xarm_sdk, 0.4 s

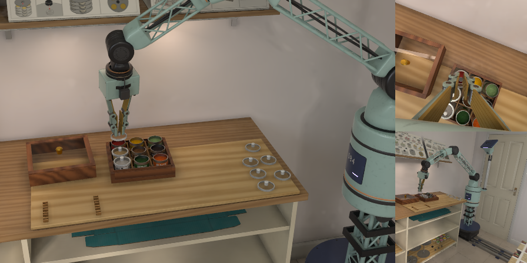R 995 -203 130, 3 -20 -98, -97 -22 2, 12. Camera 1190 1565 1066, -24 -85 -47, -97 26 2
arm.set_servo_cartesian([994.7, -203.5, 129.8, 179.1, -11.7, -77.0])
arm.set_gripper_position(58)

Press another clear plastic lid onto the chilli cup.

arm.set_servo_cartesian([996.8, -205.3, 127.5, 180.0, -12.4, -77.1])
arm.set_gripper_position(1)
